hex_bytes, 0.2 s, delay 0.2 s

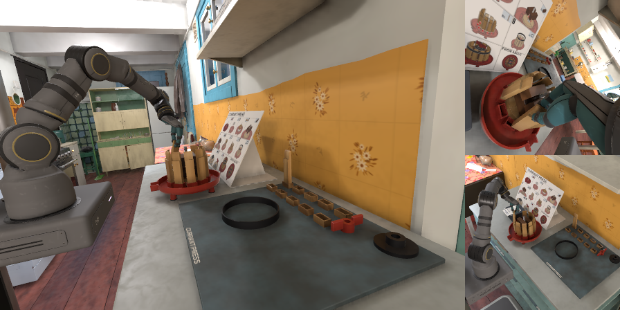R -223 118 842, -7 98 -18, 72 -7 -69, 4, tips 12 30 105, 18 44 106, 4 47 105. Base. Camera 282, -2 20 98, 100 8 0

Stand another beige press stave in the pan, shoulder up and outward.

8097F983E800800800FFF800800800800800800800800800800800800
